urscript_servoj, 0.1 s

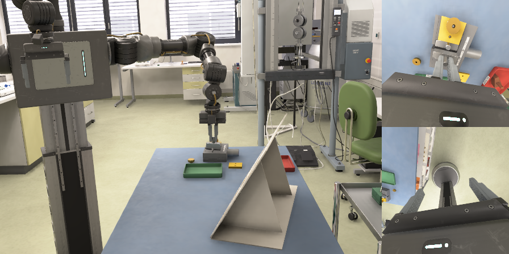R joints 153 7 -126 123 -35 40 -154, 379 -80 414, 0 0 -100, 0 -100 0, 110. L joints 76 99 -105 119 -64 -11 73, 238 574 88, 0 0 -100, 56 83 0, 11. Torso joints 844. Base. Camera 1673 -184 562, -88 40 -25, 42 90 -4
servoj([2.6686, 0.1288, -2.2026, 2.1513, -0.6028, 0.6961, -2.6942]) # right
rq_move(0) # right
servoj([1.3308, 1.7261, -1.8259, 2.0746, -1.1145, -0.1988, 1.2796]) # left
rq_move(229) # left
set_torso([0.844])
set_base([0.000, 0.000, 0.0000])

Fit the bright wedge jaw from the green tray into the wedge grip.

servoj([2.6686, 0.1297, -2.2028, 2.1530, -0.6027, 0.6950, -2.6941]) # right
servoj([1.3311, 1.7263, -1.8236, 2.0808, -1.1185, -0.2008, 1.2853]) # left
rq_move(255) # left
set_base([0.000, 0.000, 0.0003])
